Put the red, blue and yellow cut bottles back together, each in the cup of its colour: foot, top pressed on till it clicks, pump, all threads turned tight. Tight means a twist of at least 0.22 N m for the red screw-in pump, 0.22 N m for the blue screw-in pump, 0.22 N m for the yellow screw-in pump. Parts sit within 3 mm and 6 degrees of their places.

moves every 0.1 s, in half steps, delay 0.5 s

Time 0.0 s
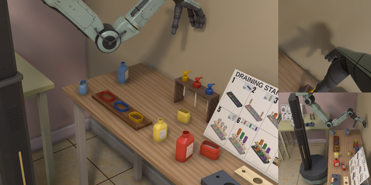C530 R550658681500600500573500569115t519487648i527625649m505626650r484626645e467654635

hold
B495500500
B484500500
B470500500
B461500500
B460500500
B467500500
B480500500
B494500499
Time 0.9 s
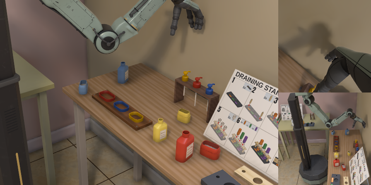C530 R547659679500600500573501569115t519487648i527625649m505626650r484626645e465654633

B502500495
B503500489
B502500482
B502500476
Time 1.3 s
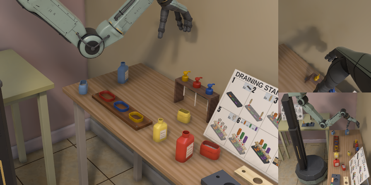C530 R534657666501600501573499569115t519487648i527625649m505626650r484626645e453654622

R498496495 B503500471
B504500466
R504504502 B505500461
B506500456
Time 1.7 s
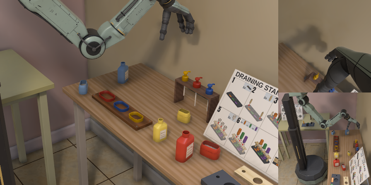C530 R537658664500600500574500567115t519487648i527625649m505626650r484626645e453654620

B506500452
R499498497 B506500447
B506500444
B507500440
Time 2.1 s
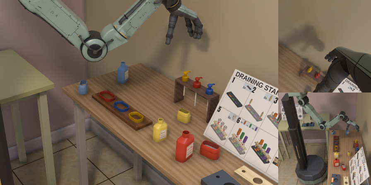C530 R544658648500600500580500560115t519487648i527625649m505626650r484626645e457654614

R500500500 B508500438
B508500435
B508499434
B508499432
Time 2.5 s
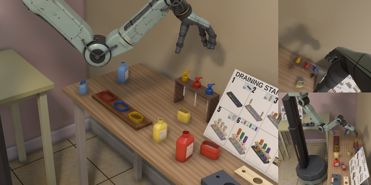C530 R554658623500600500588500547115t519487648i527625649m505626650r484626645e462654603

B508499432
R500500500 B508499432
B508499432
B508499433
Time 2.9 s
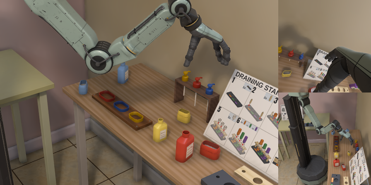C530 R561658590500600500596500529115t519487648i527625649m505626650r484626645e466654588

B508499435
B508499437
B507499439
B507499442
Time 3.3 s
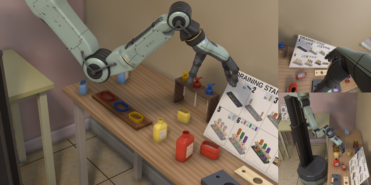C530 R560658552500600500600500508115t519487648i527625649m505626650r484626645e467654571

B506499446
B506499449
B506500453
B505500458
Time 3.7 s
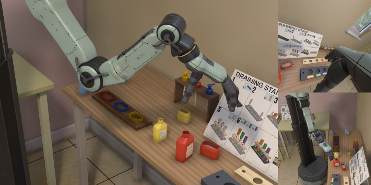C530 R552658518500600500599500488115t519487648i527625649m505626650r484626645e465654555

B504500463
R501500503 B504500468
B503500473
B502500479
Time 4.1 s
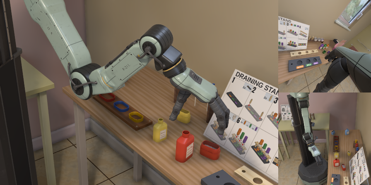C530 R539658489500600500595500470115t519487648i527625649m505626650r484626645e460654539

B502500485
R501498503 B501500491
hold
hold
